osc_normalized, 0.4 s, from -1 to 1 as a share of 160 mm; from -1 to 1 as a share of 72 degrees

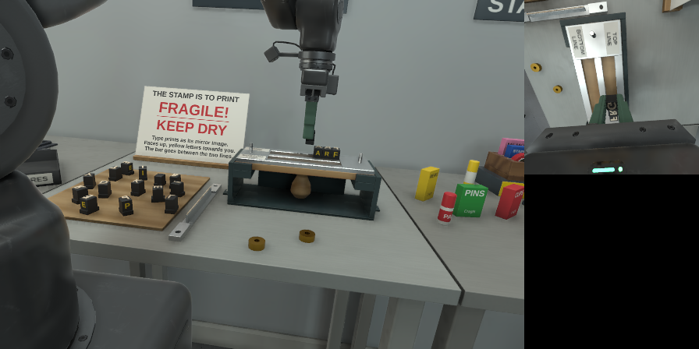R 575 -242 138, 0 0 -100, 100 -4 0, 18. Base. Camera -85 -207 251, 95 8 -31, 10 -99 6

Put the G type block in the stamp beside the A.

[0.000, 0.005, -0.019, 0.001, 0.000, 0.002, 0.78, 0.000, 0.000, 0.000]
